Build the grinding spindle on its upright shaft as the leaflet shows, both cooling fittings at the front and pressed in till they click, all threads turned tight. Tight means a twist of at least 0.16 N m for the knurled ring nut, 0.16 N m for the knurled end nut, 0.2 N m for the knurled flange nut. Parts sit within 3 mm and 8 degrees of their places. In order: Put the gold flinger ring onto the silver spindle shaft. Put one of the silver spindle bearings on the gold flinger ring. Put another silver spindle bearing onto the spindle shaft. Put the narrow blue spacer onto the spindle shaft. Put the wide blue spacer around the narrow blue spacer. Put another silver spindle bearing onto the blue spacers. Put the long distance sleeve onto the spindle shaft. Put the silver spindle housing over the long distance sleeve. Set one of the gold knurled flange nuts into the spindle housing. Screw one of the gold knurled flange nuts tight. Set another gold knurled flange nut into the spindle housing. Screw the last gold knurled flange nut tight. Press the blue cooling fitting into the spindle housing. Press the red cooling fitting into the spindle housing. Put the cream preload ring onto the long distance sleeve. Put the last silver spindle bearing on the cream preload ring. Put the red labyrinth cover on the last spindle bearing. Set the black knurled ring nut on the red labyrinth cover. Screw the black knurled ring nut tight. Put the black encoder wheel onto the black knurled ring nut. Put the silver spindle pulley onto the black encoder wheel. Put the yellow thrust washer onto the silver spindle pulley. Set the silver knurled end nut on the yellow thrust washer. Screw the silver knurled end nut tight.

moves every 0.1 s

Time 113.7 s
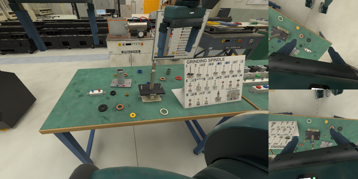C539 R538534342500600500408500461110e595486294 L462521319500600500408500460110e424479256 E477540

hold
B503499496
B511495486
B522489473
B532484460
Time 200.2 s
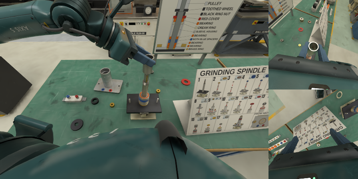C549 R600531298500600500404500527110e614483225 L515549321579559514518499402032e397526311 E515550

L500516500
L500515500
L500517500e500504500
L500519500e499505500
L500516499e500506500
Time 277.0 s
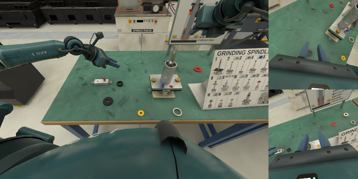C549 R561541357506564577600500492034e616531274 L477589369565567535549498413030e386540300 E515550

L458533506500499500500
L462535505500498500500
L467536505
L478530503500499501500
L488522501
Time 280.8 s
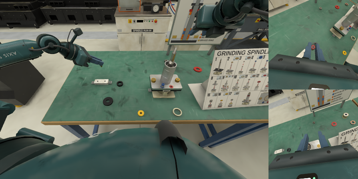C549 R561541357506564577600500492034e616531274 L460581365561567542557500418014e377538286 E515550

L514450484500496500500
L519453484500496500500
L527457484499496500500
L535464485499496500500e512490522
L543475487500496500500e518488531
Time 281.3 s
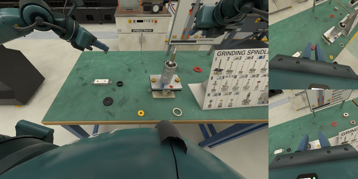C549 R561541357506564577600500492034e616531274 L475555356557567547564500423014e380534290 E515550

L549485489500497499500e524488536
L553495491500498499500
L554503493500498500500
L553509494500497500500
L552512494500496499500
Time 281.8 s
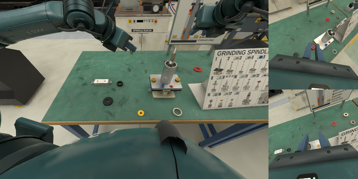C549 R561541357506564577600500492034e616531274 L504555351554567550568500426014e398529312 E515550

L552516493500495499500
L550519492500493500500e554499531
L547522491500489500500e559500527
L544523489500486500500
L540526487500484500500
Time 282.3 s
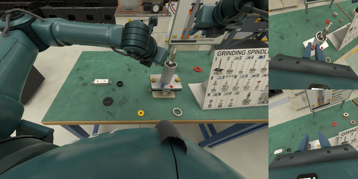C549 R561541357506564577600500492034e616531274 L530567346543568559581500441014e429530328 E515550

L535528486500482500500
L528529486500481499500
L523528486500481499500
L520527486500481500500
L519527487500481500500e552509490
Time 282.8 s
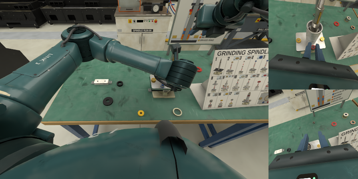C549 R561541357506564577600500492034e616531274 L544583338520567571596500474014e462538329 E515550

L519528488500482500500e552499486
L518527490500483500500e547498484
L514522496500486500500e534504486
L509516501500491500500e521508490
L504511502500495500500e510507495
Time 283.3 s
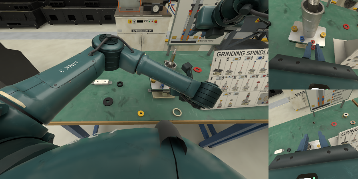C549 R561542357506564577600500492034e616531274 L552595336500567574600500499014e483541322 E515550

L502506501500498500500e506505497
L501501500500499500500e502501499
hold
L500500500
hold
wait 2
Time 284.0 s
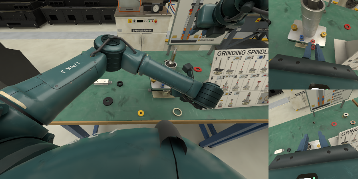C549 R561541357506564577600500492034e616531274 L552596336499567574600500501014e484541321 E515550

L500501512500500499490
L500502523
L499502524
L499502518
L500505509
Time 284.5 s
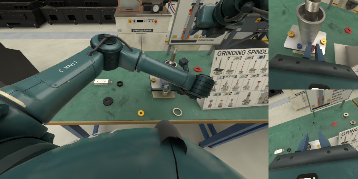C549 R561541357506564577600500492034e616531274 L552597346500567574600500501014e482541323 E515550

L500509502
L500510500
L500510500
L500509500
hold
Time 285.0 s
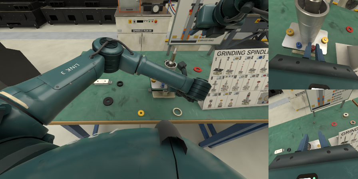C549 R561541357506564577600500492034e616531274 L552601346500566575600500501014e482543322 E515550

hold
hold
L501505501
L501509501
L500512501
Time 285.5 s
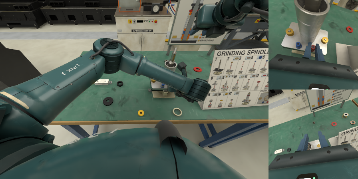C549 R561541357506564577600500492034e617531274 L552601346500566575600499501014e483544323 E515550

L500514501
L500516501
L501516501
hold
hold
L501509501
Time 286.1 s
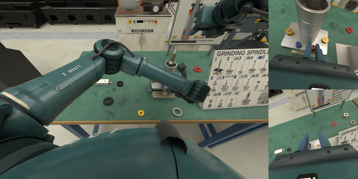C549 R561541357506564577600500492034e617531274 L552601346499564576600499501014e483545322 E515550

L501504501
L501501501
L501498501
L501497501
L501496501
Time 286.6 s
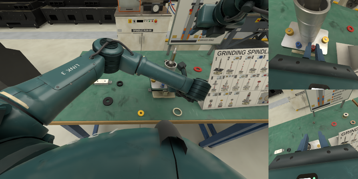C549 R561541357506564577600500492034e616531274 L552601346499567574600500501014e482544322 E515550

hold
hold
L501496501500500500510
hold
hold
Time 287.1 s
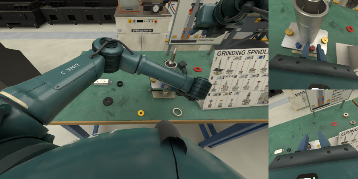C549 R561541357506564577600500492034e616531274 L552600346499567574600500501024e482543322 E515550

hold
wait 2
L498489489
L494479479500501500500
L483474479498504500500
R500502498500499500530 L471474485497506500500
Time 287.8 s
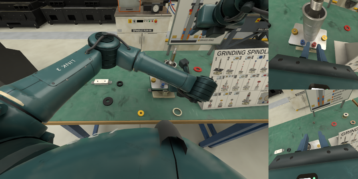C549 R561541357506564577600500492034e616531274 L548592339502568573600500498024e478539324 E515550

R498514489499495499500 L464475490496507500500
R497527479499490499500 L461476493496507501500e456481512
R497537473500487500500 L459479499498507501500e452481509
R497542470499486500500 L458483504499507501500
R496545471499487500500e517518469 L457487510500507500500
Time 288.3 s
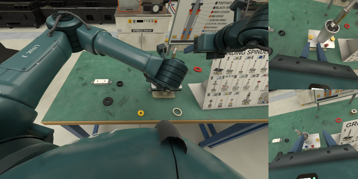C549 R560556346492565576599499511064e624540263 L527580337511571569599500484024e453530330 E515550

R495545472499487500500 L458489515502508500500
R496546473499487500500 L461492516502510500500
R497547474499488500500 L467494514503512499500
R497548475499489500500 L477497509503513499500
R497547475499489500500 L487499504502513500500
